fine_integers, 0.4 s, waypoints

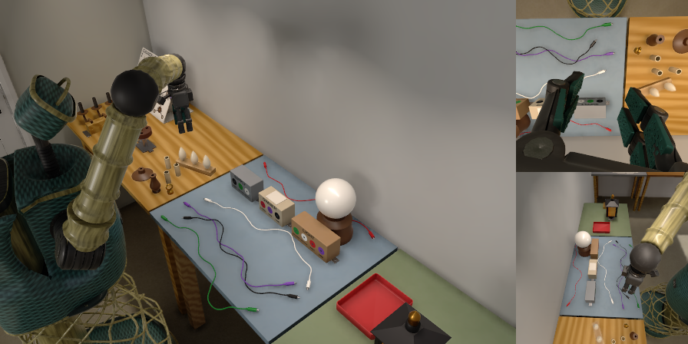R 512 172 410, 0 0 -100, 5 100 0, 57. Camera 212 -1362 1335, 28 74 -61, 92 -39 -6
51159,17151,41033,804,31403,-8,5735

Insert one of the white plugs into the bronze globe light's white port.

56000,5467,33721,7823,30418,-16,3372
